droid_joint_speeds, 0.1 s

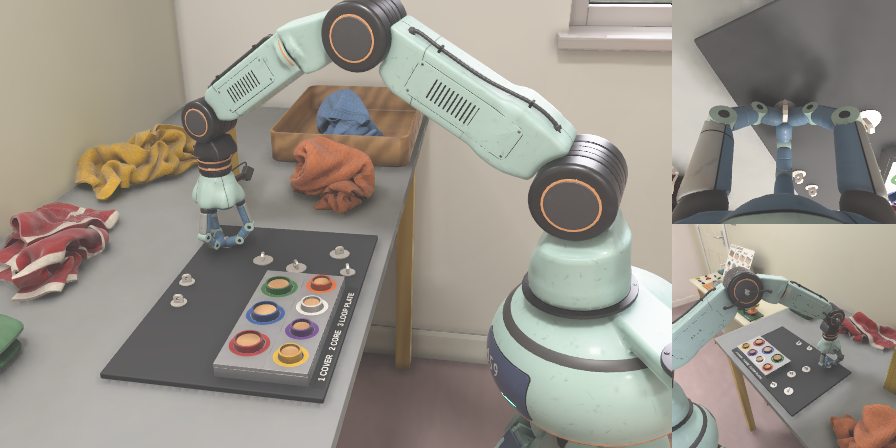R joints 38 46 74 6 55 -149, 467 -379 15, 0 0 -100, -31 95 0, 2, tips 0 -9 133, 8 7 133, -5 3 131. Torso joints 279. Base. Camera 484 840 633, -17 -88 -44, -98 20 -3

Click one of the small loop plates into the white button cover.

[-0.03, -0.23, 0.18, -0.01, 0.04, 0.21, 1.00, 0.000, 0.000, 0.000, 0.000, 0.000, 0.000, 0.000, 0.000, 0.000, 0.000, 0.000, 0.000, 0.00]
